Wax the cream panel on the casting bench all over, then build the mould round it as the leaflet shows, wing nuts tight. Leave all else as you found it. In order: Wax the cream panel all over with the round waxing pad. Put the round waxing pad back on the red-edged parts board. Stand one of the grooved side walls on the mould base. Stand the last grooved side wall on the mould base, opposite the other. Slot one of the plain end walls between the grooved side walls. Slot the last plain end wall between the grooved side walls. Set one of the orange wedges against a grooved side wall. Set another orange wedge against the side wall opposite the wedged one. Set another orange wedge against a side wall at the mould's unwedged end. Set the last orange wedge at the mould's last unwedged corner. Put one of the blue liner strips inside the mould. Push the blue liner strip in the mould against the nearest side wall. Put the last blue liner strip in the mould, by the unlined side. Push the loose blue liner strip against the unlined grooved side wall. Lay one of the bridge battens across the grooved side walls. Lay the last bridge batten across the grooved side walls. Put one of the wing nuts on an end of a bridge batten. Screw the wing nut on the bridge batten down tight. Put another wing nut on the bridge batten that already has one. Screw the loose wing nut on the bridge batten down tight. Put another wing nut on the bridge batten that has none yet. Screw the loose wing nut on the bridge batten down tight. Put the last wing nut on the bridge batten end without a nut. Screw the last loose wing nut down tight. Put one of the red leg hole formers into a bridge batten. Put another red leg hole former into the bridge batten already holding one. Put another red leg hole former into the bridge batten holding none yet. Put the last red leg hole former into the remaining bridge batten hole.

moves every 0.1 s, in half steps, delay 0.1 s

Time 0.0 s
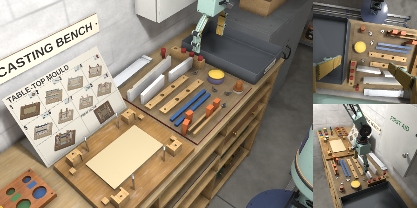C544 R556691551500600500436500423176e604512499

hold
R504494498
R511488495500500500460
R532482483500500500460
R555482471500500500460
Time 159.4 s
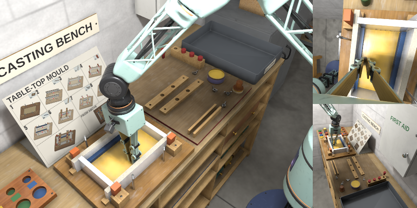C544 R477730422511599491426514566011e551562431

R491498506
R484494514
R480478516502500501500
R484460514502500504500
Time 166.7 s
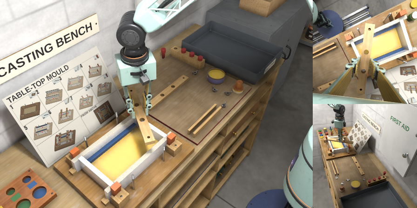C544 R480700450501600501406502467034e572544441

R440496416498460503500
R441500417498460503500
R441502417496460502500
R445506422496464502500
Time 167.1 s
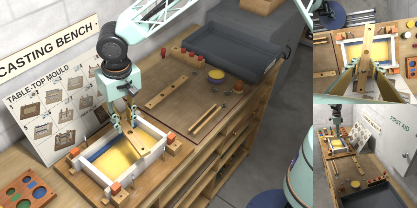C544 R468699433501600501419502441034e565549432

R451508433499472502500
R457514444498482503500
R465520454498492503500
R477528469
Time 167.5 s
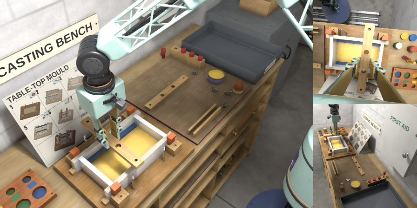C544 R458701419501600501433502426034e558556424

R488532485
R499528497499500502500
R502520501
R502510501
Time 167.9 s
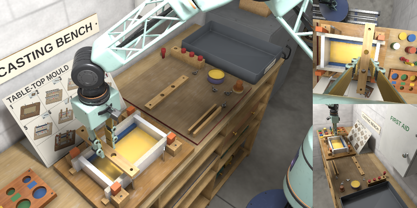C544 R455707415500600500434501425034e554559422

hold
hold
hold
hold
R500506500
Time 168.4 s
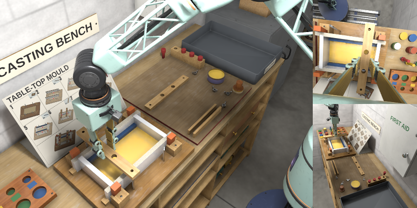C544 R455708415500600500434500425034e554560422

R500514500
R500520500
R500524500
R500530500
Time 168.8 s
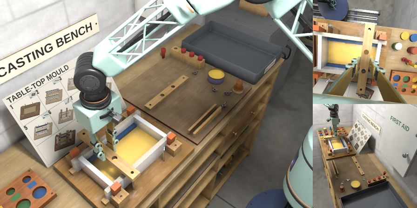C544 R455711415500600500434500425034e553561422

R500536500
R500532500
R500522500
R500510500
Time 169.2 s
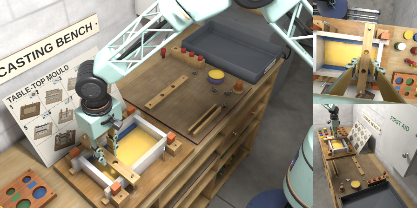C544 R455718415500600500434500425034e550563422

hold
R500504500
hold
R500504500498500499511
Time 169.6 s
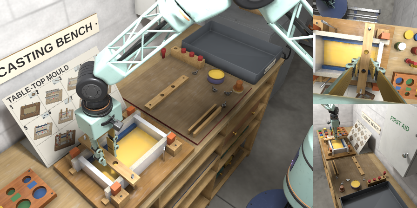C544 R455718415500600500434500425034e550564422

R500504500
hold
R500500500500500500500
R500496500
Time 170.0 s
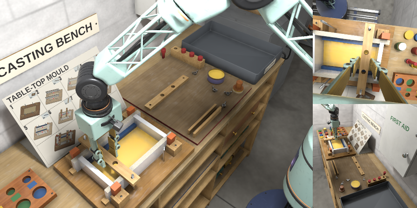C544 R455719415500600500434500425046e549564422

R500488500
R502476501
R505464510
R512462522500502500503
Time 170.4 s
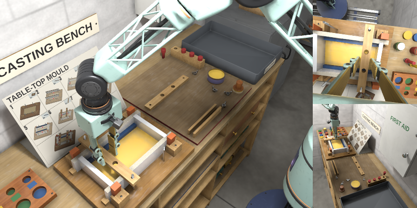C544 R455716415500600500434500425046e550563422

R518468535500508500500
R523476546500516500500
R531484563500524500500
R539488577501532498500
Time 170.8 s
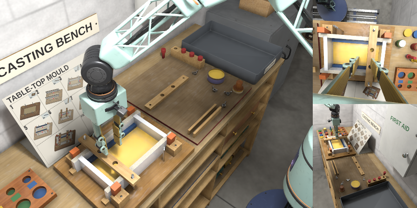C544 R459710423499600500428499430049e555558426

R542488586501538498500
R544494590499540497500
R546498591501540498500
R546498591501538498500
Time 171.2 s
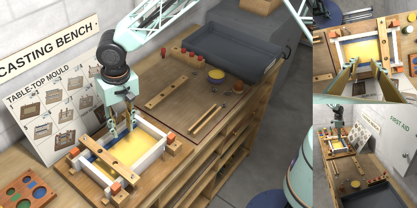C544 R468708440499600499412499452049e561552435

R545500589501538498500
R546502591501538498500
R547506590502540497500
R545506589502540497500
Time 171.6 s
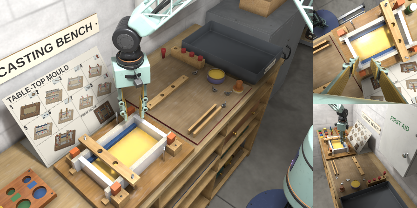C544 R477708459499600499403499478049e567548445

R544508590504540498500
R544508590503538499500
R545510589503538499500
R545512589502538497500
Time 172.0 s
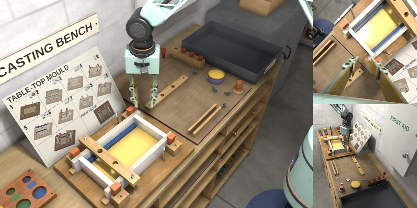C544 R487710477499600499400499506049e572546455

R545514589502540497500
R546518591502540497500
R546518591503540499500
R546522591503538499500
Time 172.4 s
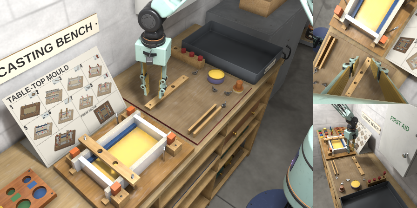C544 R496713496500600499406500534049e575546465

R545526589504538498500
R545528586504538498500
R537530576503532499500
R533530567503524499500
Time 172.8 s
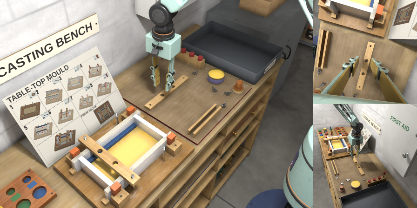C544 R505718513500600499419500558049e578547476

R528540553
R522546543504504498500
R512546526
R505536510503500499500
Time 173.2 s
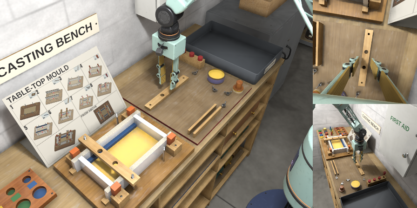C544 R510726524500600499424501565049e577551485

R502524501
R500514500
R499506497
hold
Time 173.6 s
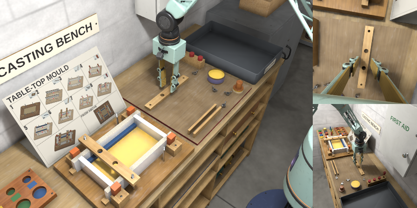C544 R511731525500600500424500565049e574554487

hold
hold
R499508502
R499516502
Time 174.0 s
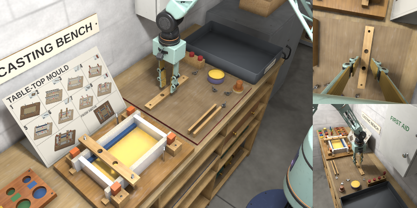C544 R511731524500600500424500565049e574554487

R499526502
R500528500
R501524498
R500516500
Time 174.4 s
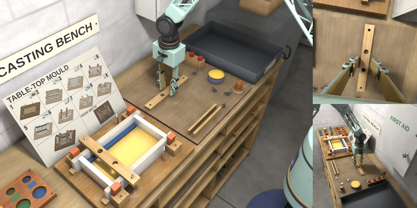C544 R511736525500600500424500565049e572557488

R500506500
hold
hold
R500500500500500500480
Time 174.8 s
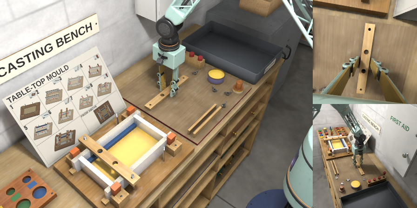C544 R511738524500600500424500565049e571558489

hold
hold
hold
hold
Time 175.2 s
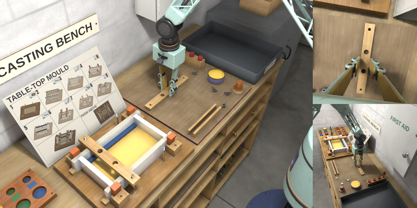C544 R511738524500600500424500565035e571558489

hold
R500498500
R500488500
R498474499
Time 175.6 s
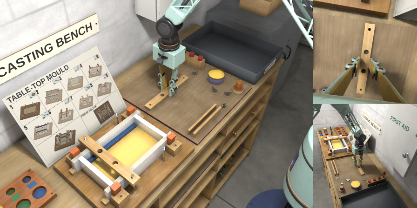C544 R511738524500600500424500565034e571558489

R497448493
R494430487500498500500
R493426474500492500500
R488432464498484499500
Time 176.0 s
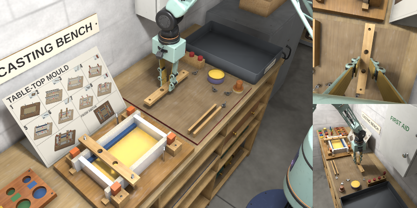C544 R510726523499600501423499564034e575553485

R482440450498474499500
R478442441498466499500
R476450434498462499500
R476458434498462499500
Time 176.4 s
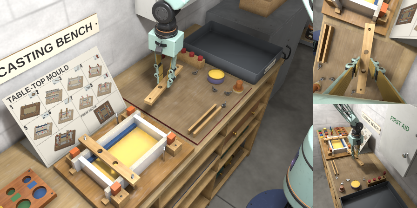C544 R506714512500600501412499547034e580546476

R474468436498462499500
R477470435498460499500
R477474435497460501500
R477476435497462501500
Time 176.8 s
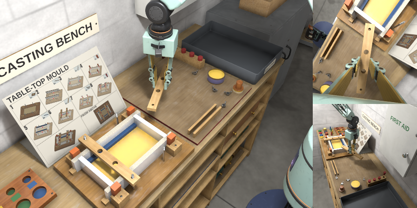C544 R501707499500600501402500521034e581542467

R476480437497462501500
R474482436497462501500
R476484434498462499500
R477484435498462499500
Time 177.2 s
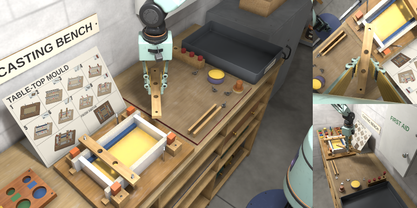C544 R496703486500600501400500493034e581541460

R477488435499462502500
R476490437497460501500
R476492434497460501500
R476494434497462501500
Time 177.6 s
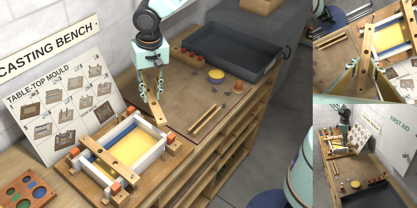C544 R491700472500600501406501465034e580540452

R477496435497462501500
R477498435499462502500
R477500435499462502500
R476502437497464501500
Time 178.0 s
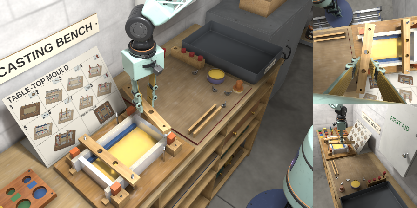C544 R487700459500600501419501441034e577541446

R478504445497468501500
R481510455497476501500
R487516461497486501500
R488524466
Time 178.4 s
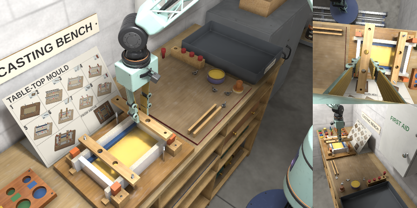C544 R482701448500600501433501426034e574542440

R492530478
R498530492
R500522500
R501514503
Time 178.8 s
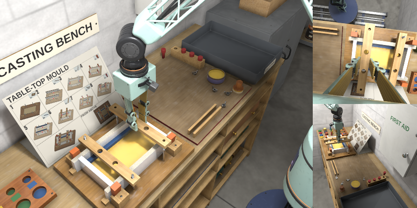C544 R481707445501600500434500425034e570545438

R500506500
hold
R500500500
hold
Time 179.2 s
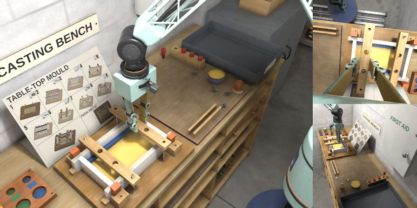C544 R481708445500600500434500425034e570546439

hold
R500506500
R500512500502500501500
R500520500
R501522498
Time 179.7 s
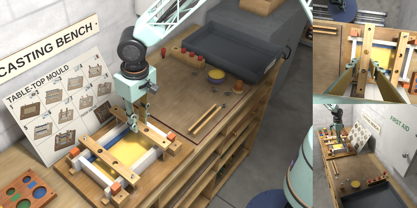C544 R481710445500600500434500425034e569546439

R500530500
R500536500
R502532501
R502522501
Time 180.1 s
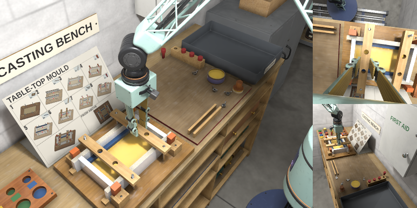C544 R481716445500600500434500425034e566549439

R500510500
hold
hold
hold
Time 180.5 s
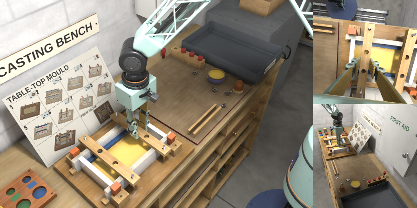C544 R481718445500600500434500425034e564550439

R500504500500500500511
hold
hold
hold
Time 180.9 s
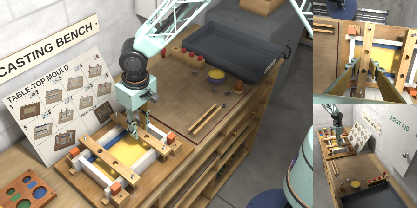C544 R481719445500600500434500425042e564550439

R500496500
R500488500
R502478501
R509470508
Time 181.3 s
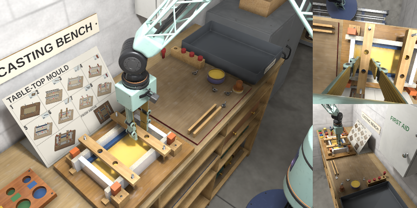C544 R481718445500600500434500425046e565550439

R517468518500498500500
R528476527500492500500
R538482536500486500506
R552490552501478498500
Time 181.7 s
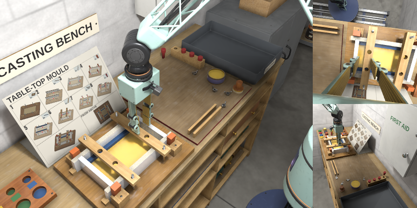C544 R484712448499600500435500424046e570546440

R563492564501472498500
R573494571499466497500
R579498577501464498500
R580500580501464498500
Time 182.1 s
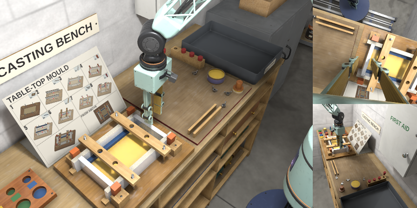C544 R497710460499600500451499413052e578540447

R581502578502464497500
R578504579502462497500
R580506580502462497500
R580508580502464497500
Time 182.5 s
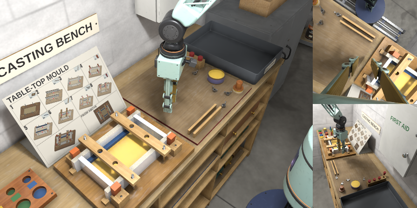C544 R513711476499600499476499403052e587536455

R581508578504464498500
R579510577504464498500
R578512579504464498500
R579514581502464497500
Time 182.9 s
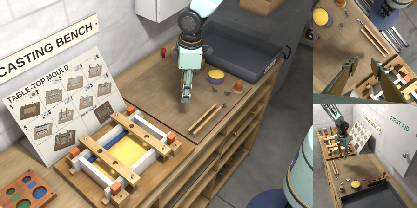C544 R529712492498600499502499400052e595533464

R580514580503464495500
R580516580505464496500
R577518576504464498500
R576522575504464498500
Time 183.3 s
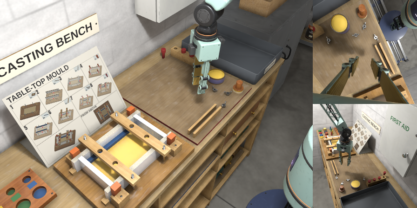C544 R545715508499600499528499404052e602532474

R571524571504468498500
R560524558503474495500
R548522547503482495500
R537528538504490498500
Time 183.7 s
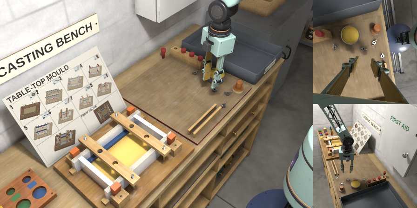C544 R560720522499600498549499413052e607534484

R533536533
R520538520
R506532509502500497500
R499522502
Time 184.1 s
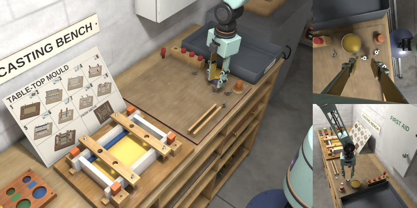C544 R567726528499600499553500415052e606537491

R500514500
hold
R500502500
hold
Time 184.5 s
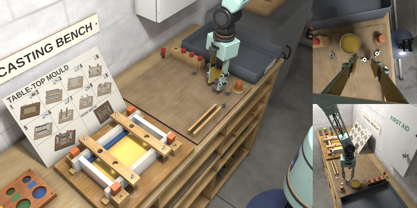C544 R567730528500600500553500415052e604539493

hold
R498506499
R498514499
R498526499
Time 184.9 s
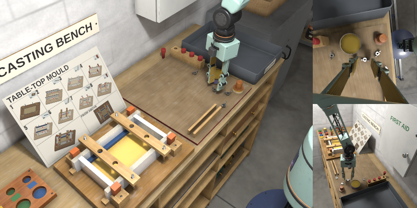C544 R567731528500600500553500415052e603539493

R500530500
R500526500
R499516502
R500508500
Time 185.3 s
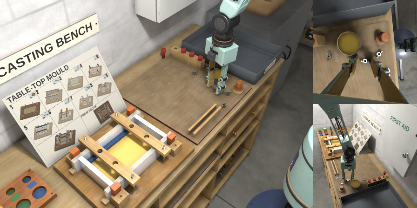C544 R566736528500600500553500415052e600542496

hold
hold
R500500500500500500480
R500500500
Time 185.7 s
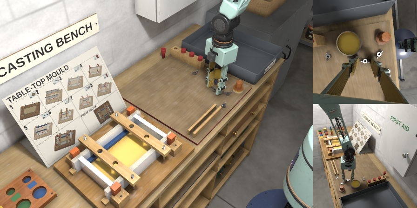C544 R566737528500600500553500415052e599543497

hold
hold
hold
hold
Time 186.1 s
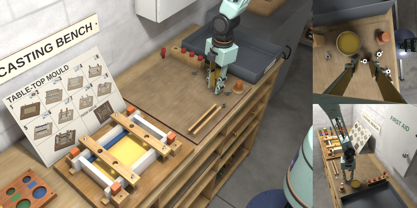C544 R566737528500600500553500415038e599543497

R500498500
R500488500
R498474499
R491450492
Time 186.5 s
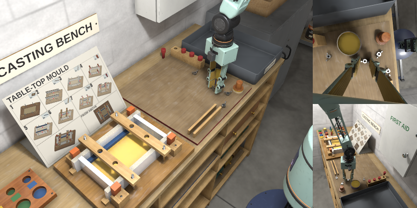C544 R566735528500600500553500415037e600542497

R476432485
R456424469
R435430456
R423442446
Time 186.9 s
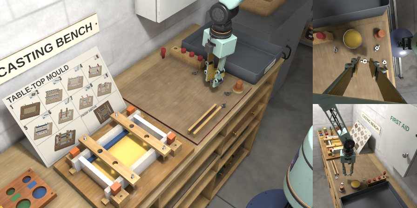C544 R560722524500600500553500415037e605536487

R416450442
R412460441
R410466437
R410470437
